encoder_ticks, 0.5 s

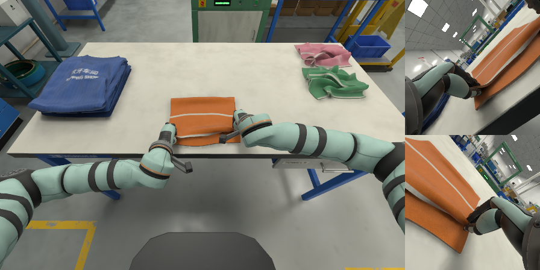R joints 59 48 -63 117 47 -97 110, 522 -118 823, 17 0 -99, 99 0 17, 2, tips 12 29 105, 17 43 105, 4 44 106. L joints 48 43 -67 125 15 -104 118, 489 99 826, 50 0 -87, -87 0 -50, 1, tips 12 -30 106, 18 -43 106, 3 -44 105. Torso joints 200. Base. Head 0 46. Camera 165 0 1308, 56 0 -83, 0 -100 0
2720,2597,1329,3381,2585,943,3303,2,12,29,105,17,43,105,4,44,106,2591,2540,1282,3467,2223,864,3390,1,12,-30,106,18,-43,106,3,-44,105,200,0,0,2048,2048,2568

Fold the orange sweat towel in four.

2721,2599,1332,3386,2600,936,3304,44,13,10,105,17,69,105,3,68,105,2588,2540,1287,3476,2227,855,3388,40,12,-12,104,17,-66,105,3,-67,105,200,0,0,2048,2048,2567
